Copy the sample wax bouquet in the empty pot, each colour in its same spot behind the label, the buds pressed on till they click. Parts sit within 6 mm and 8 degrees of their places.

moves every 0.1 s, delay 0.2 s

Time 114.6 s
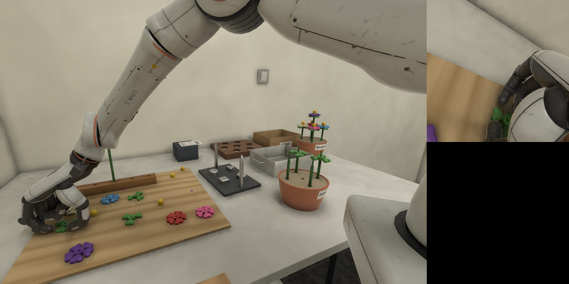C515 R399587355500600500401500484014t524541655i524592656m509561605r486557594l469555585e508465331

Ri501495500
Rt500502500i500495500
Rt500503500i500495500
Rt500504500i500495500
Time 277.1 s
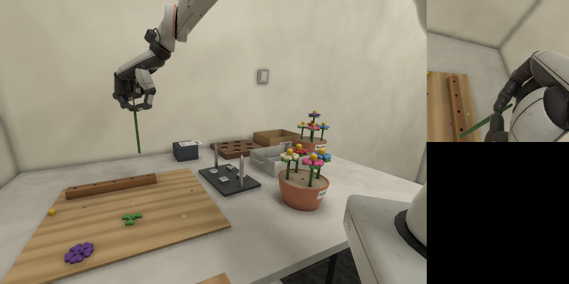C515 R437515407491600503403491524000t525552654i527577657m509563592r485560582l469559574e546430332

R548475493499500498500
R550479493
R551483492
R553486492499500499500
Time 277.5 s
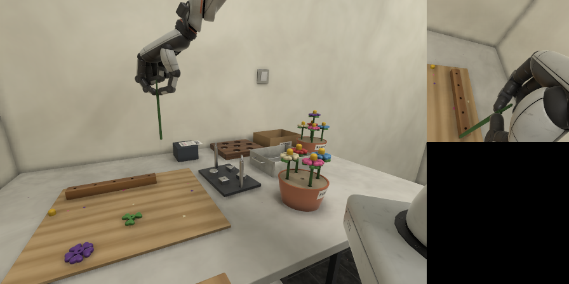C515 R458503404492600503403491525000t525552654i527577657m509563592r485560582l469559574e559421323

R553490492
R554493492499501498500
R553496492
R554498492
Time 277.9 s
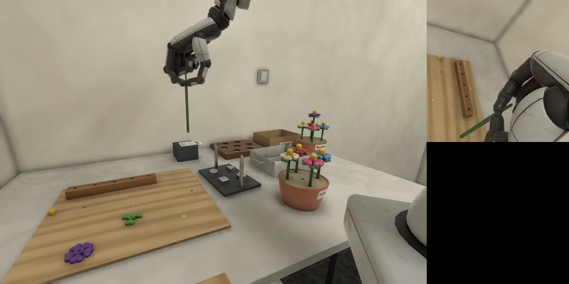C515 R481498402491600503404490525000t525552654i527577657m509563592r485560582l469559574e572416312

R554500492
R554501492
R554501492498500498500
R554500492
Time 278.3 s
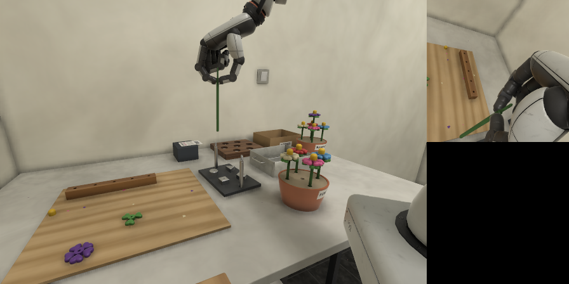C515 R504497399491600503404491526000t525552654i527577657m509563592r485560582l469559574e580414301

R554500493
R553501493
R553502493
R553503492498501498500
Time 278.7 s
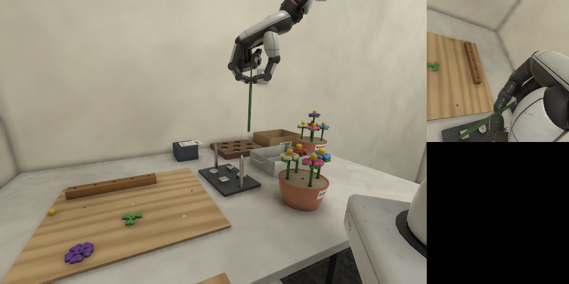C515 R531497396491600503404491526000t525552654i527577657m509563592r485560582l469559574e582414291

R553506492
R553508492
R548512494
R541514495
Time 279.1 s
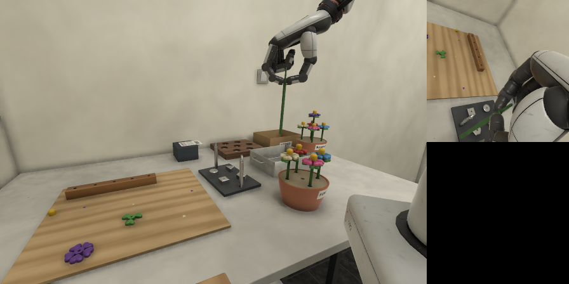C515 R551499394491600503404491527000t525552654i527577657m509563592r485560582l469559574e581414288

R529513496
R517509497
R507506499
R502502500
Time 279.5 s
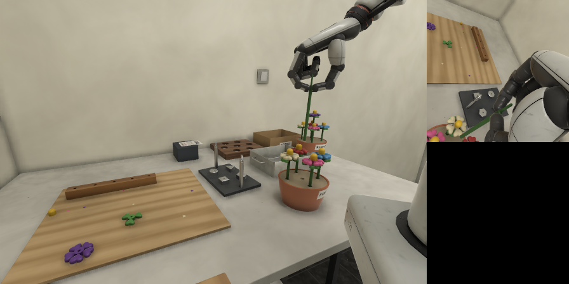C515 R567504392491600503404491528000t525552654i527577657m509563592r485560582l469559574e580414291

R500500500
hold
hold
hold
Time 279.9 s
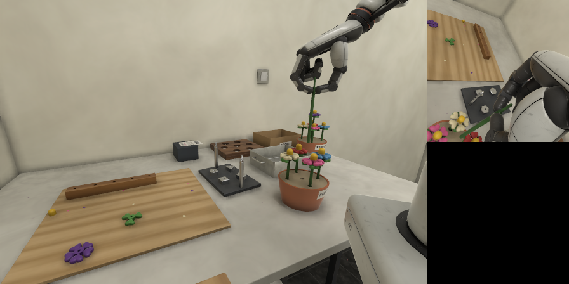C515 R568505392493600502404492527000t525552654i527577657m509563592r485560582l469559574e580414292

R499500500
hold
R499500500
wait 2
R500505500501500501500
R500511499502500501500
R500519499
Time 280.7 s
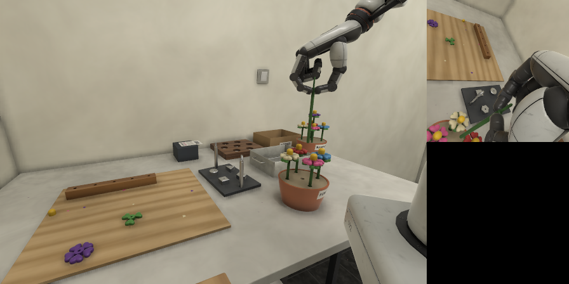C515 R568505392493600502404492527000t525552654i527577657m509563592r485560582l469559574e580414292

R500526499501500501500
R500532500
R500534500
R500532499
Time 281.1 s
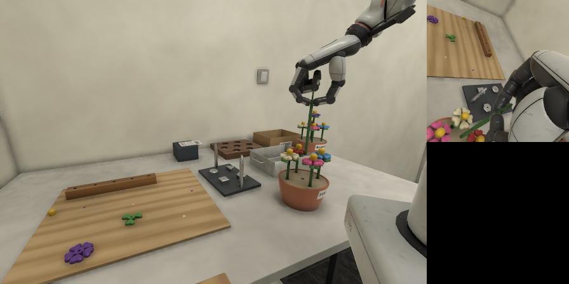C515 R568515392491600504404490527000t525552654i527577657m509563592r485560582l469559574e581414294

R500528499
R500522499
R499513499
R499506499
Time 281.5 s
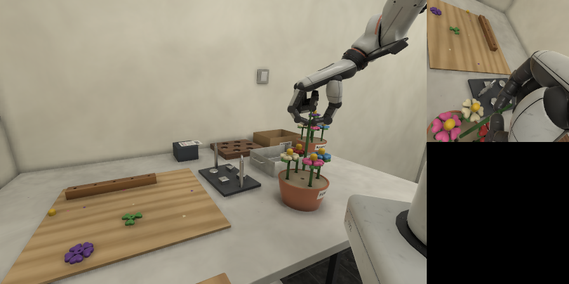C515 R568529392491600503404490527000t525552654i527577657m509563592r485560582l469559574e583414301

hold
hold
hold
R501501499
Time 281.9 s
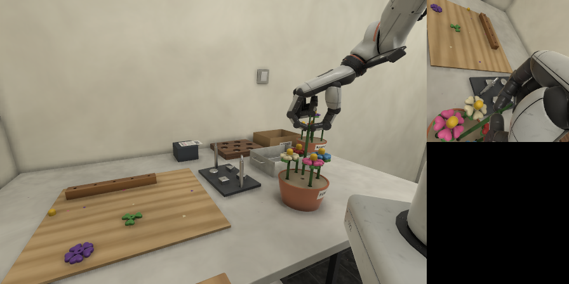C515 R568531392491600504404490527000t525552654i527577657m509563592r485560582l469559574e583414303

R501503499
R501505499
R500506500
R500506500
R499506499
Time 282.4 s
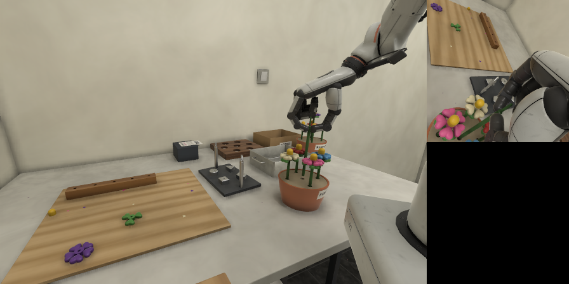C515 R568532392491600504404490527000t525552654i527577657m509563592r485560582l469559574e583414304

R499505499
R499504500
R500502500
hold
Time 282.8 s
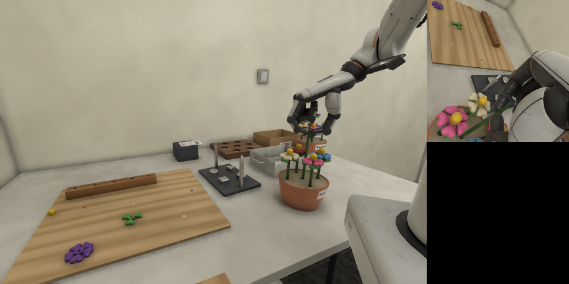C515 R568535392491600504404490527000t525552654i527577657m509563592r485560582l469559574e584414305

hold
R500503499
R500508499
R500512500
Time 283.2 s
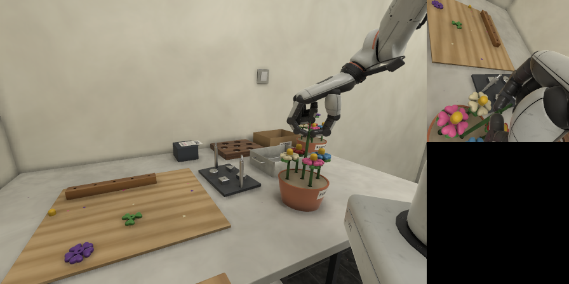C515 R568536392491600504404490527000t525552654i527577657m509563592r485560582l469559574e584414306

R499514500
R499512500
R500508499t501503499i500497499
Rt500501500i500499500
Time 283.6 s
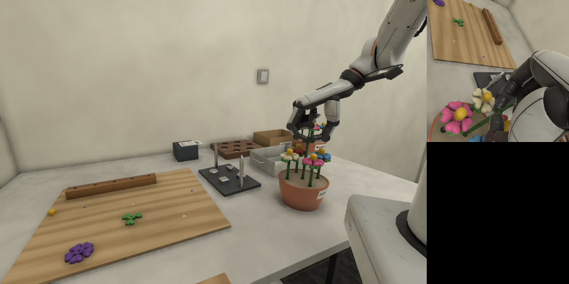C515 R568541392491600504404490527000t525552654i527577657m509563592r485560582l469559574e585415309

Rt500499500i500501500
Rt500499500
R499500500t500498499i500502499
Rt500497500i500502500
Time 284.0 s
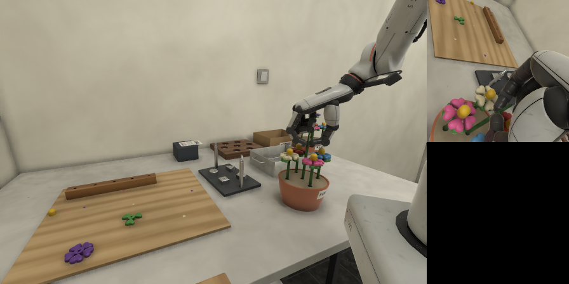C515 R568543392491600504404490527000t525552655i526578657m509563592r485560582l469559574e586415311

Rt500494500i499507500m500499502r500499502l500499502
Rt500494500i499509500m500499507r500500504l501498505
Rt500497500m500500509r500499506l500499505
Ri499504500m500500509r500500505l500501504
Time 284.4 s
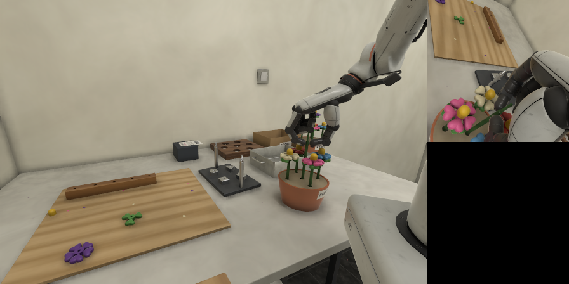C515 R568543392491600504404490527002t525548654i526581657m509563592r485560582l469559575e586415311

Ri499501500m500499507r500500504l500500502
Rr500500503l500500502
Rr500500503l500499502
Rr500500503l501500502
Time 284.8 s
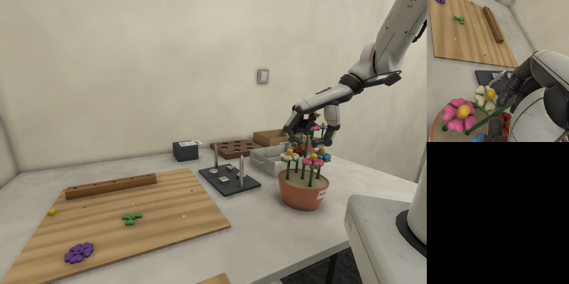C515 R568543392491600504404490527009t525545654i525589657m509562603r486559589l469558580e586415311

Rr500499502
Rr500499502l501499501
hold
R500498499m499501501r500499501l500499501
R500493500l501499501
R500485500l501499501
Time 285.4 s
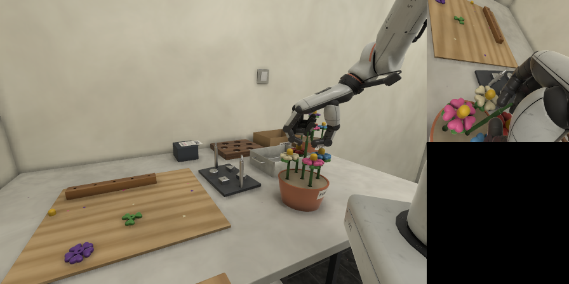C515 R568543392491600504404490527008t525545654i525589657m509561605r486558593l469556583e586415311

R499473500
R497463499t500497501i500502500
R485459497499501500500t499491500i499508499
R472461495499503500500t499489500i499510499
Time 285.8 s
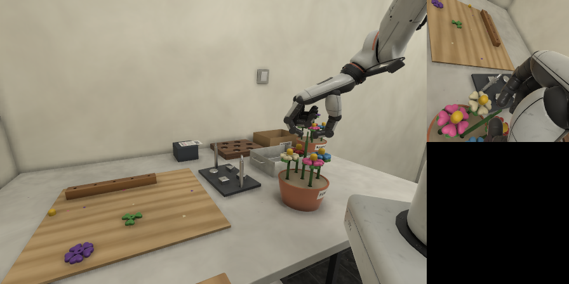C515 R568534392491600504404490527009t525545654i525589657m509562605r486557594l470555584e584414306

R462464494499503500500t499492500i499508500
R458466493500503500500
R456468492500504501500
R454471491500504501500
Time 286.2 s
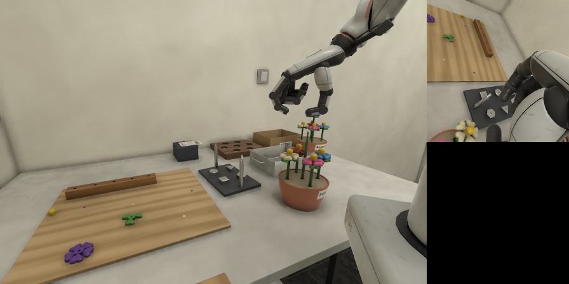C515 R555517389492600504405492531025t523534655i524599656m508562606r486557594l470555584e580414291

R452475492500505501500
R451480492500507502500
R458487493500507502500
R468494494501507502500
